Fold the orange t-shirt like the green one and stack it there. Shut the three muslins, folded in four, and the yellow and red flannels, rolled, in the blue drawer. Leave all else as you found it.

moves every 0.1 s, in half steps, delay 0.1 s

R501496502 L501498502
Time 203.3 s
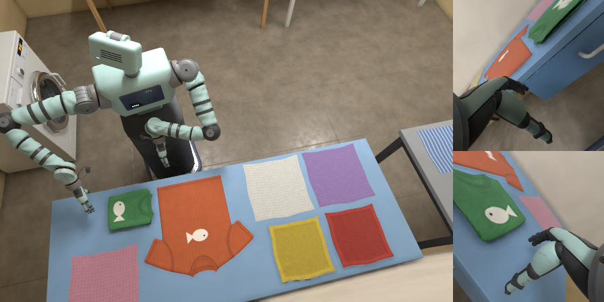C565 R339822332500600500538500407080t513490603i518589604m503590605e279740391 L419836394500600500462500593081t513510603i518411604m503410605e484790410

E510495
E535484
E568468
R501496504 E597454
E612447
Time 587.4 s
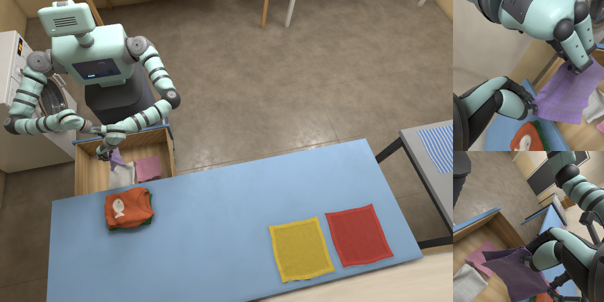C565 R360792401503599486598500518000t513536603i517547604m504547604e266766405 L365791376503599486597500525000t514464603i517452605m503453604e438759436

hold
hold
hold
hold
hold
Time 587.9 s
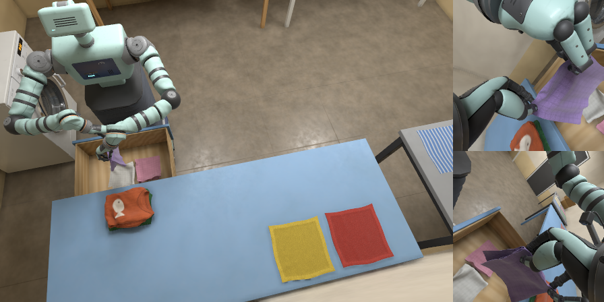C565 R360792401503599486598500518000t513536603i517547604m504547604e266766405 L365791376503599486597500525000t514464603i517452605m503453604e438759436

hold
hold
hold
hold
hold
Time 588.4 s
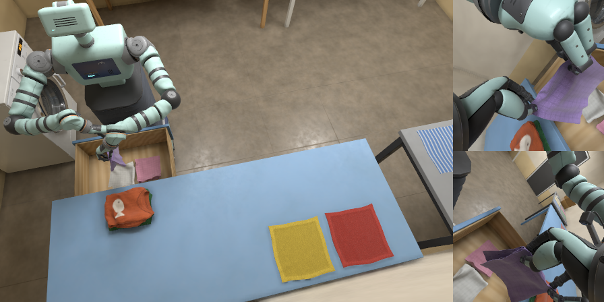C565 R360792401503599486598500518000t513536603i517547604m504547604e266766405 L365791376503599486597500525000t514464603i517452605m503453604e438759436

R505498505 L505498505
R513500507 L513500507
R521500508500498500500 L521502508498498500500
R526502512 L527502510
R532504515 L532506513
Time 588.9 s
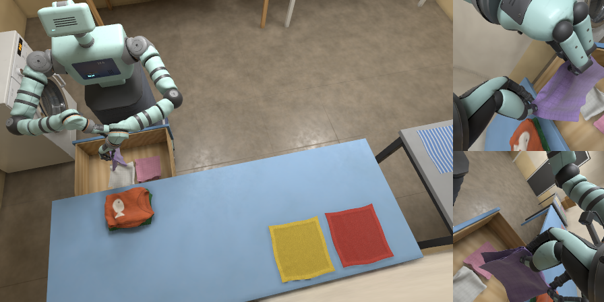C565 R364793402503599487598500519000t513536603i517547604m504547604e270766404 L369792377504599486597500525000t514464603i517452605m503453604e441760438

R538508516500498500500 L536510514498498500500
R543512517 L543512517
R547514518500498500500 L549516518498496500500
R549518520 L549520518
R549520520498498500500 L549522518498498498500
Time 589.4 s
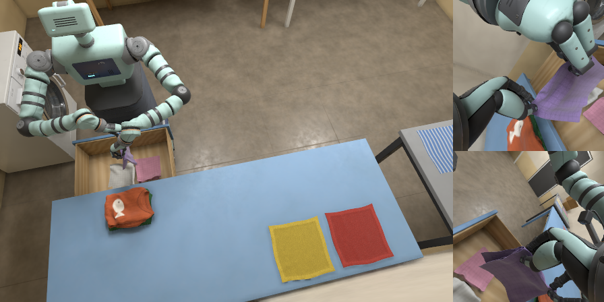C565 R376797406502599487598501521000t513536603i517547604m504547604e281768404 L381797381504599484596501528000t514464603i517452605m503453604e451763446

R547524520 L548526516498498498500
R545526518500498498500 L546528516
R543528517 L546528516
R543530517 L544530515
R543532517 L542534515
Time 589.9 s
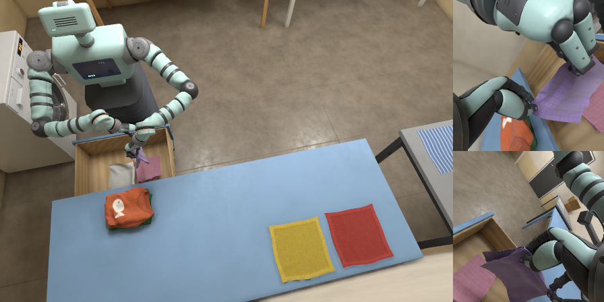C565 R389805411503599487598500522000t513536603i517547604m504547604e294773406 L394805385505599483596500529000t514464603i517452605m503453604e458766455

R539534516e541528519 L540534514
R538534514e537530520 L538536512
R536538514 L536538512
R532542513 L534542511
R528544512 L529544510
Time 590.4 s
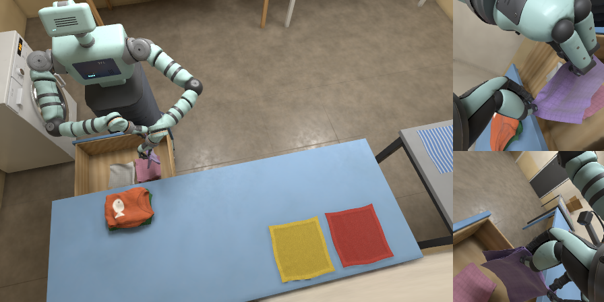C565 R400816414503599487598500522000t513536603i517547604m504547604e304780411 L405816389505599484596500528000t514464603i517452605m503453604e462771463

R520546510 L521546508
R515550507 L515550505
R507552506 L507552504
R501554504 L504552503
R502550502 L500548500
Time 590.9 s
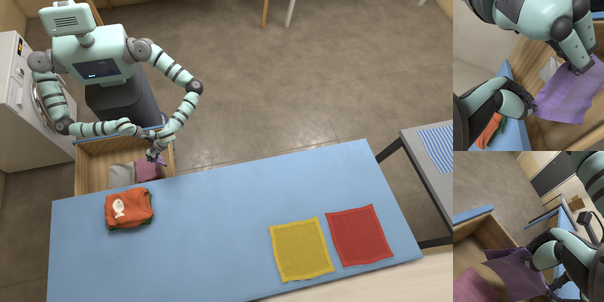C565 R404831415503599487598500522000t513536603i517547604m504547604e307787416 L410831390505599484596500528000t514464603i517452605m503453604e460779467

R500542502 L500542500
R499534504 L500532502
R497528504 L500526502
R497520504 L498518502
R498514502 L498514502
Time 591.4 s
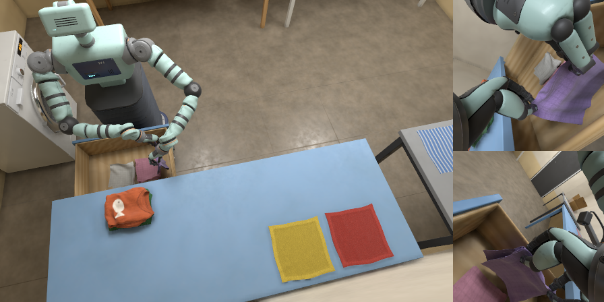C565 R404840415503599487598500522000t513536603i517547604m504547604e308791419 L410840390505599484596500528000t514464603i517452605m503453604e458784467

R494514501 L496512501
R491516502 L492514498
R488520499 L488520498
R484526499 L484526499
R480528498 L480528498
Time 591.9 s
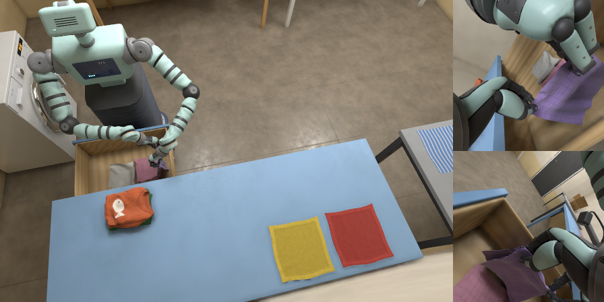C565 R402846415503599487598500522000t513536603i517547604m504547604e307794421 L408846389505599484596500528000t514464603i517452605m503453604e455787467

R476526497 L477524495
R472524496500500502500 L475522495
R470522498 L471520494498500498500
R470520496 L471520494
R470520496 L472520496
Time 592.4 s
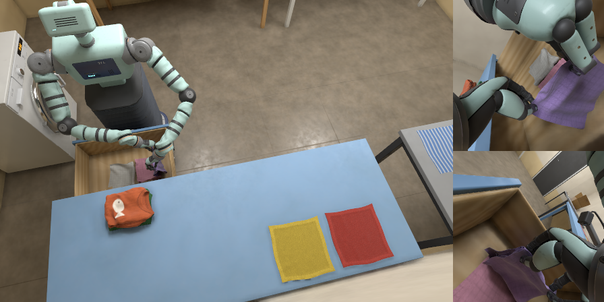C565 R395854413502599487598501522000t513536603i517547604m504547604e301797422 L401854388506598483596499528000t514464603i517452605m503453604e450792464

R472520498500500502500 L470520496500500498500
R472520496 L471520494
R470520496 L471520494
R470520496 L470520496
R470520496498500502500 L470520496
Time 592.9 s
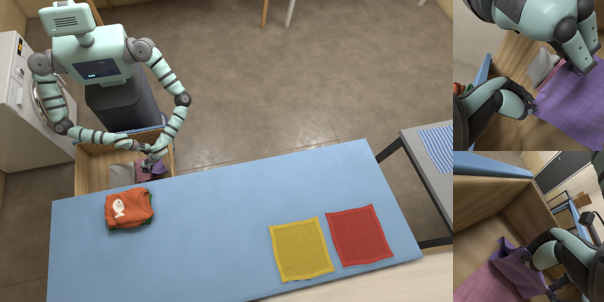C565 R388860411501599487598502522000t513536603i517547604m504547604e295800422 L393860386506598484596499528000t514464603i517452605m503453604e443796461

R470520498 L473520494500500498500
R470520496 L473520494
R472520496 L470520496498500498500
R472522496500500502500 L472520496
R472522496 L473520494
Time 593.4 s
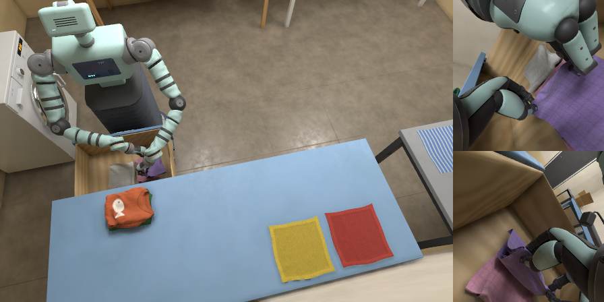C565 R380867410500599485598503522000t513536603i517547604m504547604e290802423 L386867385508598484596497528000t514464603i517452605m503453604e436799458

R472520496 L473520494500498498500
R472522496 L473520494
R472522496500500502500 L473520494
R472520496 L472520496
R472520498500500502500 L472520496498500498500
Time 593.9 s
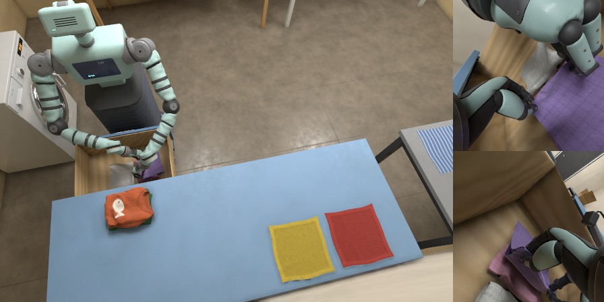C565 R373874408499599485597504522000t513536603i517547604m504547604e285803425 L379874383509598485596496529000t514464603i517452605m503453604e427801454

R472520498 L472520496
R478516497 L478516495500500498500
R486510499 L484510497
R492504500500500502500
L498498502
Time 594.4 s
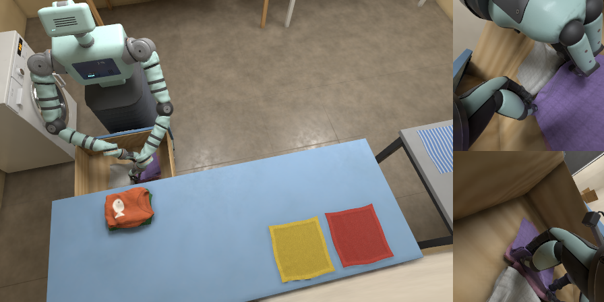C565 R368878407498599485597505522000t513535603i517547604m504547604e283804426 L374878382510598485596495529000t514464603i517452605m503453604e420802452

hold
hold
R497496504 L498496502
R493496503t502512495i500491497m500497498 L494496499t501488495i500510496m501503499
R490496500t501497500i501502500m499505500 L490494498t499503499i500499499m500495500
R486494499t500493502i501503501m499504501 L486492497t499507501i500498500m500496501
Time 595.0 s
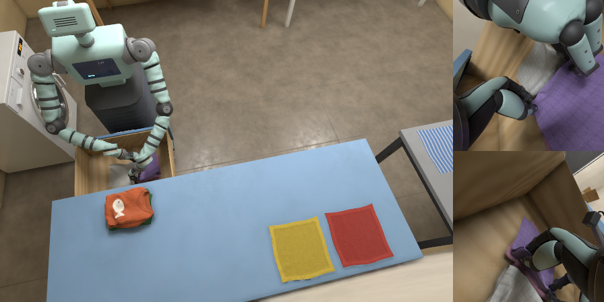C565 R367878407498599485597506522000t513535603i517547604m504547604e282804426 L373878381510598485596495529000t514464603i518452605m503453604e419802452

R484492499t500485502i501510501m499510501 L484492499t498515502i500491501m500491501
R482490498t500486501i501510501 L482490500t498517502i500489501m500492501
R480486498t500491500i500507500 L480484498t499510501i500492500
R480480496t500497500 L480480498t500504500i500497500
R486470497 L486470499t500499500
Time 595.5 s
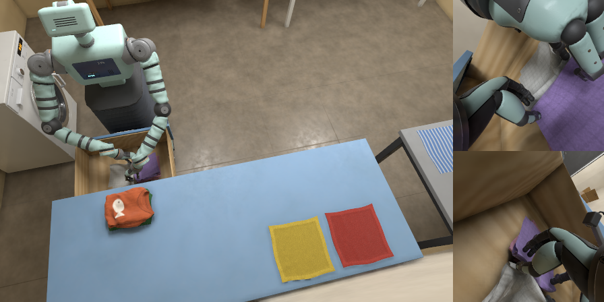C565 R362876406498599485597506522024t513521604i518558605m503557605e276802425 L368876380510598485596495529025t512480605i518442605m503442605e417801450

R490460500 L492460500
R494456501 L495454503t500499500
R500456502 L499456504
R500472502 L500472502
R500488502
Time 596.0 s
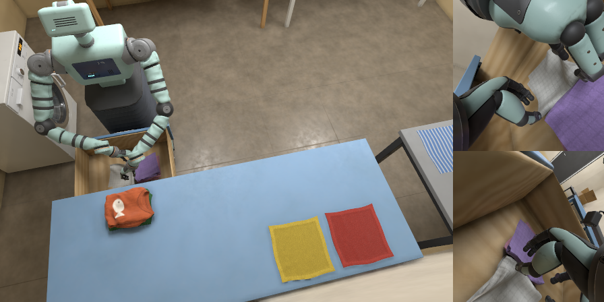C565 R360866406498599485597506522024t513521605i517558605m503558605e272799422 L366866380510598484596495529024t512479605i518442605m503442605e422799450

hold
L500496502
R500496502 L500492502t500501500
R498480502500502498500 L502476502
R496458499503502496500t500498500i500501500m500502500 L505458503500498502500t500502500i500499500m500499500
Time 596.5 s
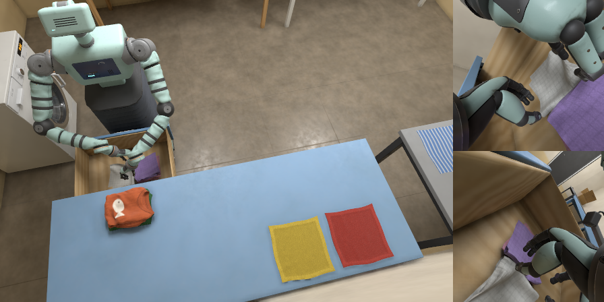C565 R360865406498599485597505522024t513521605i517558605m503558605e271798421 L366865380510598485596495529024t512479605i518442605m503442605e424798449

R493436496503504496500 L509436504501494504500
R489418496503508496500i500502500 L511418504503492507500t500502500i500498500m500498500e544468495
R487410493505514495500t500498500i500502500m500502500 L513410505503488507500i500498500m500498500
R484414490507518495500t500498500i500503500m500502500 L517412506502484509500t501502500i500498500m500498500
R481422486507522495500t500497500m500502500 L521420506504478509500t501502500i500498500m500498500
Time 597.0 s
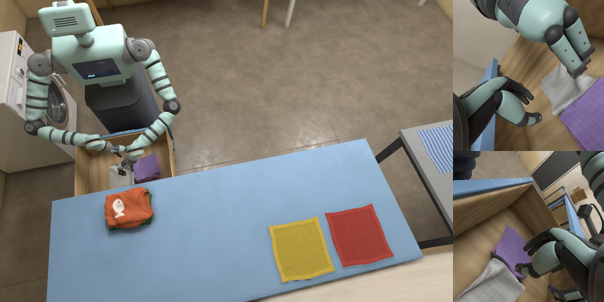C565 R358845404501599489599501513028t513519605i518560605m503560605e263789417 L369845381506599486593499537029t512481605i518440605m503440606e436791449

R477432481507528495500i500502500m501502500 L523430509505474507500i500498500
R478444479505532495500t500498500i500502500 L523444509505472507500t500502500i500498500m500498500
R480454479505534497500t500498500i500502500m500502500 L523454507505472507500t500502500i500498500
R482462480505532497500 L521462508505472505500t500502500i500498500m500498500
R482466478505532497500t500498500i500501500m500502500 L519466508503470505500t500502500
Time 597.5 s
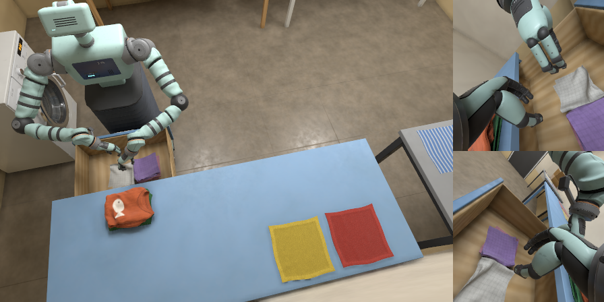C565 R352830398502600494599497485034t512516605i518563605m504563605e255784417 L375829382502600491581503559034t513484605i518437605m503437606e444786452

R482468478505534497500 L517468508503470505500i500499500
R484470478505534497500i500501500 L517470508503472505500i500499500m500499500
R486472479503532496500 L517470508503470505500t500501500
R486470477503532496500 L515470507501470506500
R487470475503534496500 L513470505501470506500
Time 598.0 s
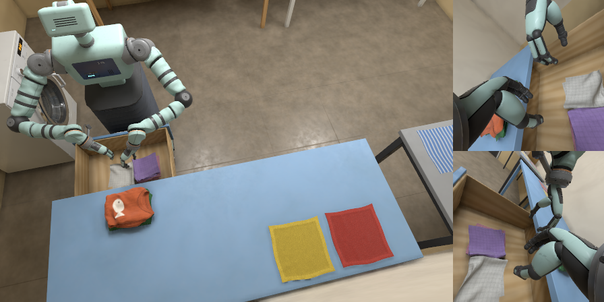C565 R348822392504600497589495455037t512515605i518564605m504564605e252782417 L380821384499600494560505580037t513485605i518436605m503436606e449784455

R491468474501534496500 L512470502501470504500
R492470472501532496500 L512468501499470506500
R492470472501532494500 L513470497499468506500
R494472470499532494500 L513472495499468506500
R494472468499532494500 L512472492498468508500
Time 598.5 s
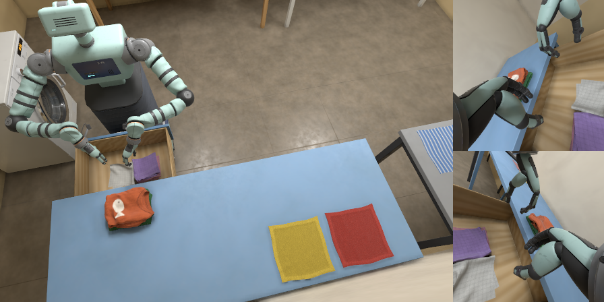C565 R345814383508600497570492429037t512515605i518564605m504564605e253780416 L384814384495600493534508594037t513486605i518436605m503436606e450783456

R496474469499534494500 L512474490498468508500
R496474469499534494500 L511474488497470505500
R496476469499532494500 L511476486497468505500
R498478469499532494500 L509478486496468507500
R501480467497532493500 L510480484494468507500
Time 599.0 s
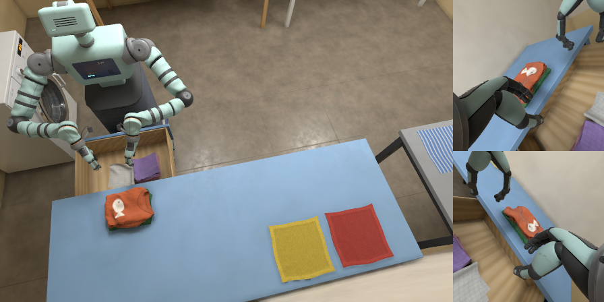C565 R344808374513599494544489411037t512515605i518564605m504564605e257780414 L387807380491599489503511599037t513486605i518436605m503436606e448783454

R501482467497532493500 L510482484494470507500
R501486474499526494500 L507486487497476505500
R502490482499518496500 L504490491497482504500
R502492492498510498500 L501494496498490502500
hold
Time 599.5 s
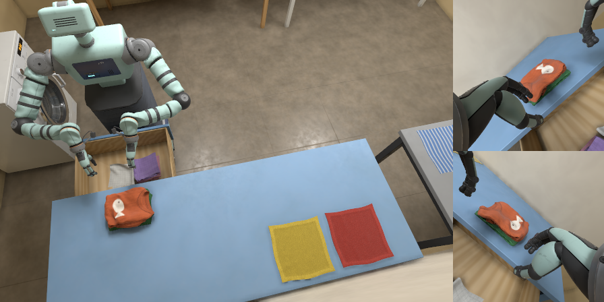C565 R345805366517598490521486403037t512515605i518564605m504564605e262781412 L389804376489598483480514597037t513486605i518436605m503436606e445785452

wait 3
R500498502
hold
L498498502
hold
hold
